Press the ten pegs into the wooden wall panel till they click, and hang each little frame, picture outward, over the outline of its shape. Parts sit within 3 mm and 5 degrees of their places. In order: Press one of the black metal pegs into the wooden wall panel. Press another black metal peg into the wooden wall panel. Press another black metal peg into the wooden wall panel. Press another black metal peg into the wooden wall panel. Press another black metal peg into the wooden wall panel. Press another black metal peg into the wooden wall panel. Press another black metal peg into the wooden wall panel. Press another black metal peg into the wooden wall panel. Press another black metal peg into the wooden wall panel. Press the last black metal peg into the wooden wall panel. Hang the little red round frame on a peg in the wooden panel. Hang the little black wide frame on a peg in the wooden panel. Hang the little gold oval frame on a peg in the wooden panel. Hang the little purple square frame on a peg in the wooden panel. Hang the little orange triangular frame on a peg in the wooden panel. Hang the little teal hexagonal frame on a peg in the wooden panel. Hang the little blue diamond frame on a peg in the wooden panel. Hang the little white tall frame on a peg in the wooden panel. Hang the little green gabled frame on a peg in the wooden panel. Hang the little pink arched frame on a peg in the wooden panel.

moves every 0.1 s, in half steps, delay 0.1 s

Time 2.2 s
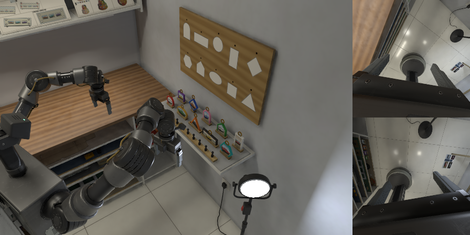C539 R487729458500600500580500440110e464662400 L390740563500600500580500440110e335669529

hold
R500496500 L500496500
R500490500e500490500 L500490500e500490500
R500478500e500478500 L500480500e499478502
R498468499e503466499 L498468499e499466502
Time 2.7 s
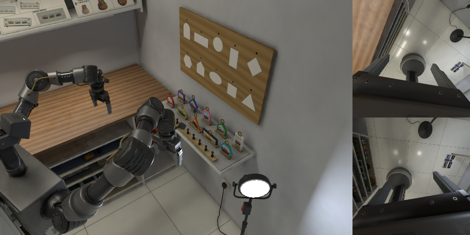C539 R487727458500600500580500440110e464659400 L390738563500600500580500440110e335667529

R498458499e500460500 L498458499e500460500
R500448500e497454501 L498448499e501454496
R500444500e493450502 L500444500e504452493
R500450500e496452501 L500450500e503454497
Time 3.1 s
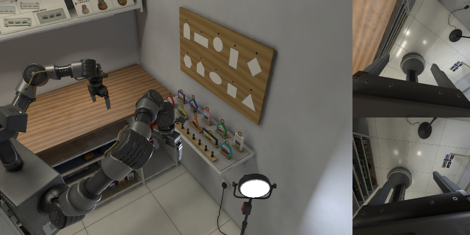C539 R487717458500600500580500440110e464650400 L390728563500600500580500440110e335658528

R498456499e500456500 L500456500e500456500
R500458500e502456501 L500458500e499456502
R500456500e500456500 L500456500e500454500
R500454500e500456500 L500454500e500456500
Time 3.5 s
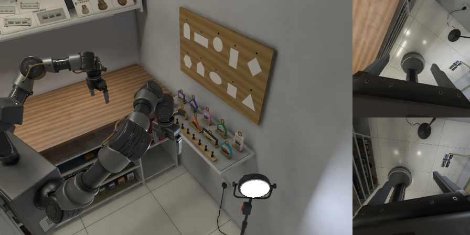C539 R487708458500600500580500440110e464641400 L390719563500600500580500440110e335649528

R498452499e498454499 L500452500e501454498
R498452499e498454499 L500452500e501454498
R500456500e500456500 L498456499e499456502
R500458500e502456501 L498458499e499456502
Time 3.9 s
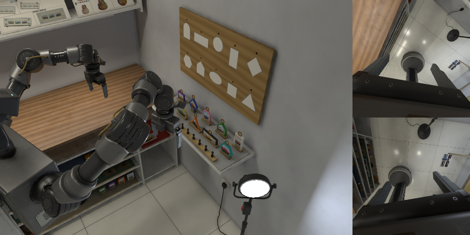C539 R486698458500600500580500440110e463632400 L390709563500600500580500440110e335640528

R500458500e500456500 L500458500e499456502
R500456500e500456500 L500456500e500456500
R500456500e500456500 L500456500e500456500
R500454500e500456500 L500454500e500456500
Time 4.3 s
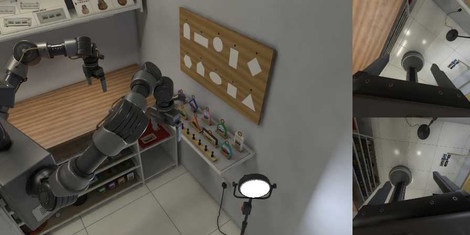C539 R487689458500600500580500440110e463623400 L390700563500600500580500440110e335631528

R498454499e500456500 L500454500e500454500
R498458499e503458499 L500458500e499456502
R500458500e501456498 L498458499e499456502
R500456500e501456498 L500456500e499456502
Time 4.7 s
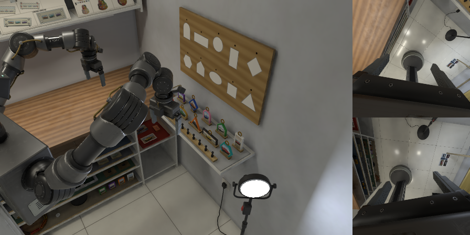C539 R487681458500600500580500440110e464614400 L390691563500600500580500440110e335621528

R500460500e503458497 L500460500e497456503
R501472498e508466496 L498472499e496464507
R500482500e505480498 L498484499e496478505
R500492500e500492500
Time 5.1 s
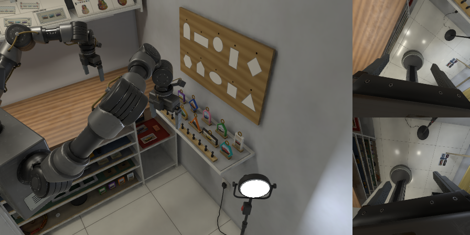C539 R487674458500600500580500440110e465607400 L390685563500600500580500440110e334614529

L502498501
hold
hold
hold
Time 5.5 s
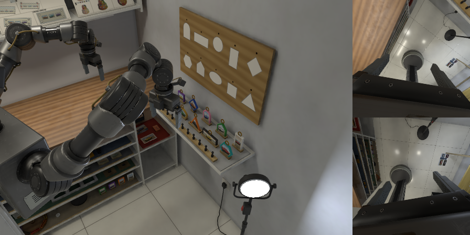C539 R487674458500600500580500440110e464606400 L390685563500600500580500440110e335614529

B500500499
B502500494
B505500485
B508500475
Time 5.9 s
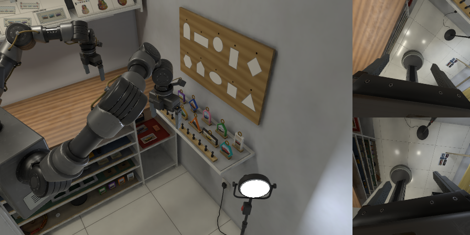C539 R488674455500600500578500438110e465606398 L395685562500600500578500438110e338614530

B511500466
R505502498 L507500498 B514499457
L505500498 B517499449
R501500496 B519499443
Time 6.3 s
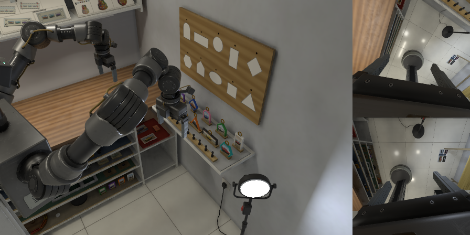C539 R497674438500600500569500428110e465606386 L420685558500600500569500428110e357614533

R501500496 B521499438
L501500498 B523499431
B525498426
B525498423
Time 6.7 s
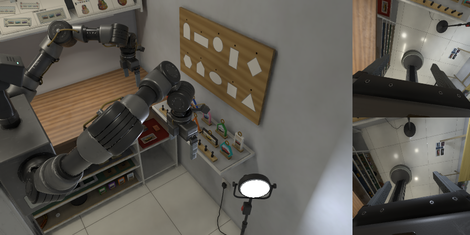C539 R504674414500600500555500416110e463606367 L450685546500600500555500416110e387614533

B526498421
B526498421
B527498421
B526498422
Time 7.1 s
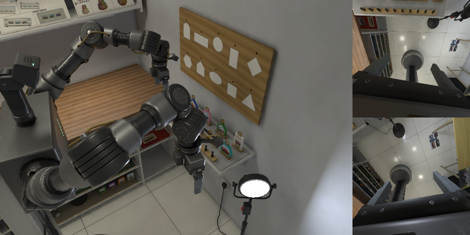C539 R507674381500600500533500405110e456606345 L487685522500600500532500405110e422614525

B525498424
B524498428
B523498433
L498498499 B520498440
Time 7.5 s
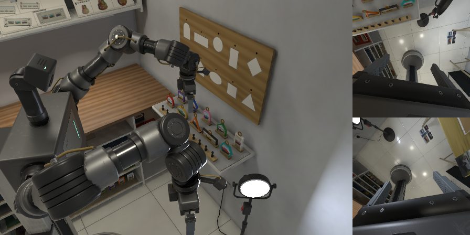C539 R503674351500600500510500401110e445606328 L515685493500600500510500401110e452614511

B518499446
B516499453
L496498505 B513499459
B510499468
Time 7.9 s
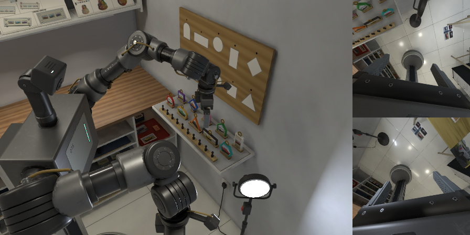C539 R496674332500600500495500400110e435606318 L529685471500600500495500400110e470614498

R499498502 B508499477
R499498504 L497498503 B505499486
R501500504 L498500506 B502499497
R500498506 B506499510
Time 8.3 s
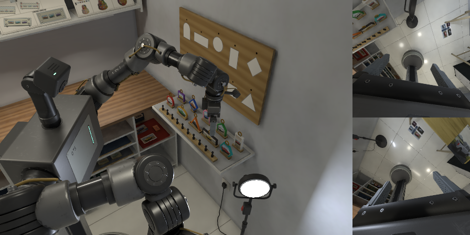C539 R494674326500600500491500400110e432606315 L533685464500600500491500400110e475614494

B514500524
R507500504 L505502504 B523500541
L513506506 B531501555
R515506505 B537502566
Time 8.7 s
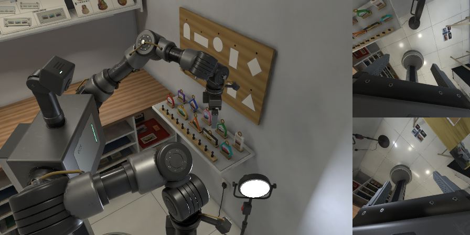C539 R513674339501600501501501400110e454606321 L537684479501600500501500400110e478614503

B540502572
R499498508 B543503575
L492498506 B542503575
B539503570
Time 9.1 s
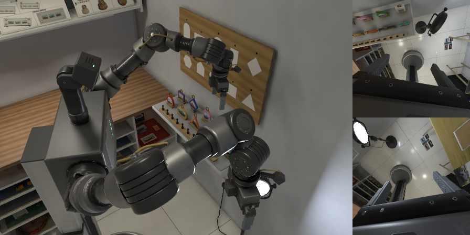C539 R549674371500600500523500403110e494606341 L543685513500600500523500403110e479614523

L496498501 B534502560
B528502549
L498496493 B520501536
R494498492 B511501519
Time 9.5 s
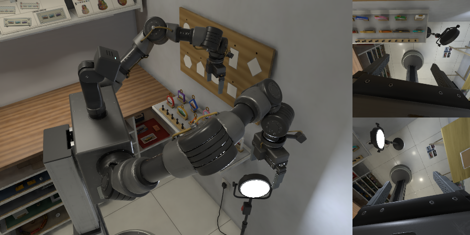C539 R570675397499600500537500407110e519606359 L542685537500600500537500407110e476614537

hold
R491496490 L493494489
hold
hold
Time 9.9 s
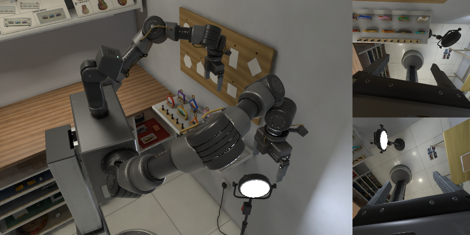C539 R569674398500600500538500407110e521606360 L541684537500600500538500407110e477614537

hold
hold
hold
hold
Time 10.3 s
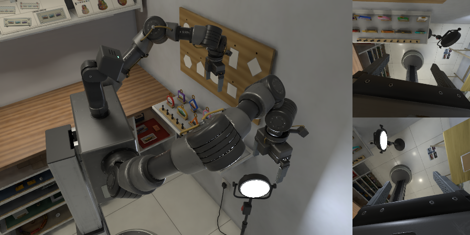C539 R570674398500600500538500407110e521606359 L542685538500600500538500407110e477614537

hold
hold
hold
L501530498501506498460 B500500500
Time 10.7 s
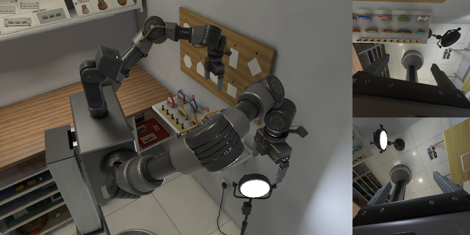C539 R570674398500600500538500407110e520606359 L542685537500600500537500407110e477614537

L498562495500512494460
L495588490499516489460
L493596489500518487500
L494604487500520487460
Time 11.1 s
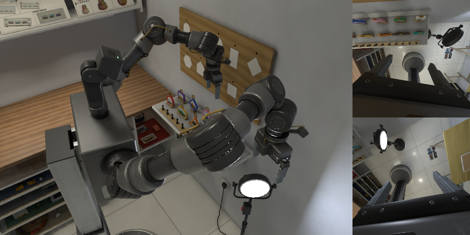C539 R570674398500600500538500407110e520606359 L541701536506600500528499404080e476621549

L495606484500520487460
L495608484500520487462
L495606484500520487500
L494606485500520487500
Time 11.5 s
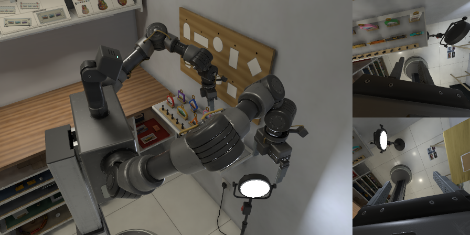C539 R570674398500600500538500407110e520606359 L540723533514599500514498401028e477633559

L494608485500520487500
L494606485498520487500
L493606485498520487500
L493606485500520487500e508586526
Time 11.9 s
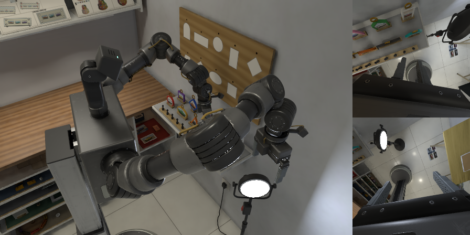C539 R570674398500600500538500407110e520606359 L539747529524597496497497400028e480648565

L494606485502520488500
L497608484500520487500
L499606485500520487500
L506600487500520487500
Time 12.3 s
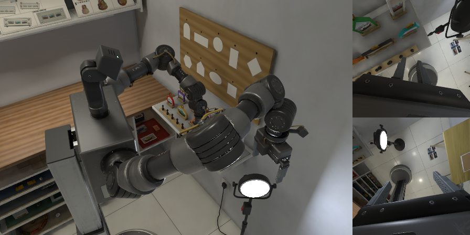C539 R570674398500600500538500407110e521606359 L538767526530595493485498401028e481666568

L515592488500518487500e506572494
L518572491501514490500
L516548495501510492500e502548494
L510522497e498532499
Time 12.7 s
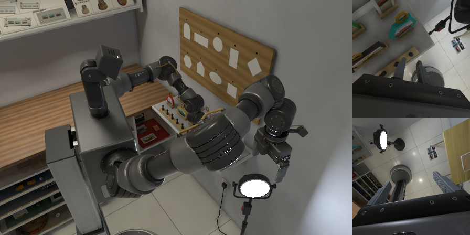C539 R570674398500600500538500407110e521606359 L541782524536593490474500403028e482679567

L503508499501502498500
L500500500
hold
hold
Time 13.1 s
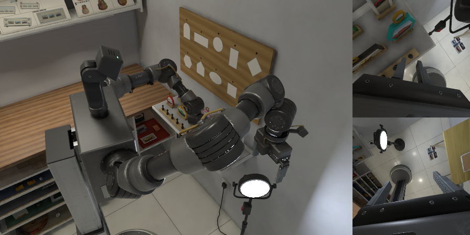C539 R570674398500600500538500407110e520606360 L542783524536593490473500404028e482681567

L509522499500500500496
L516544497
L516552497
L515542499
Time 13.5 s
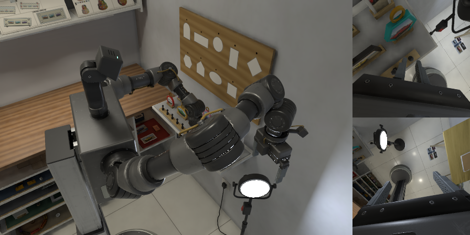C539 R570674398500600500538500407110e520607359 L544790524536593490473500404024e483686564

L509524499
hold
hold
L498500499500500500476
